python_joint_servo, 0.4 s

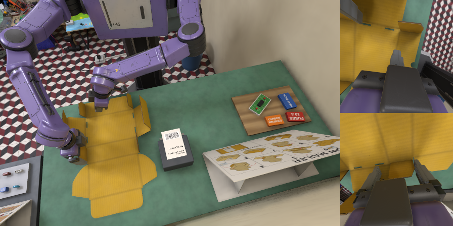R joints 96 26 65 58 -46 -90 -43, 634 -218 39, -2 0 -100, 99 15 -2, 94. L joints 94 4 77 85 -67 -63 15, 460 -161 65, 6 -40 -91, -99 -15 0, 0. Torso joints 697. Camera 873 140 779, -46 1 -89, 6 100 -2
right.servo_j([1.679, 0.453, 1.135, 1.019, -0.802, -1.575, -0.754])
right.gripper.move(0.094)
left.servo_j([1.634, 0.077, 1.343, 1.485, -1.174, -1.097, 0.263])
left.gripper.move(0.000)
torso.move(0.697)

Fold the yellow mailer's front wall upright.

right.servo_j([1.729, 0.501, 1.123, 1.113, -0.793, -1.588, -0.712])
left.servo_j([1.634, 0.077, 1.343, 1.486, -1.175, -1.096, 0.264])
